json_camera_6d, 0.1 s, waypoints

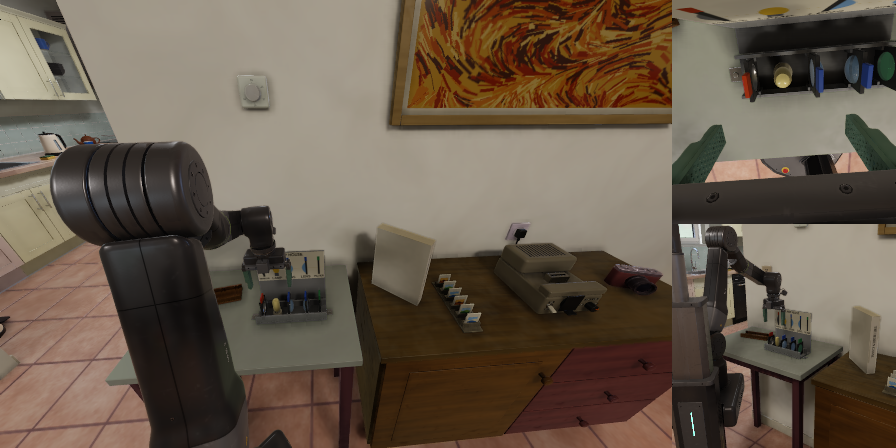R -208 188 708, 0 88 47, 100 -4 7, 110. Base. Camera 679, 0 -88 -47
{"arm": {"position": [-0.208, 0.188, 0.708], "rotation": [-0.080, -0.469, 0.879, 0.997, -0.037, 0.070], "gripper": 0.110}, "base": [0.000, 0.000, 0.000]}

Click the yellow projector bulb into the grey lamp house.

{"done": true}
